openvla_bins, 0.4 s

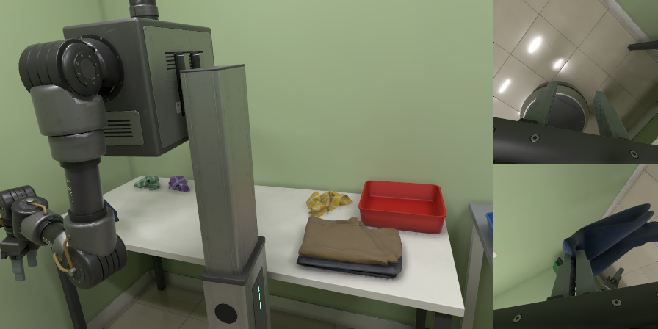R -585 -101 1172, -70 70 -13, 59 67 45, 4. L -602 286 934, -12 93 36, -5 -37 93, 50. Base. Camera 636, -8 -95 -30

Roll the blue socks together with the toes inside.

128 128 128 128 128 128 4 128 128 128 128 128 128 116 128 128 115
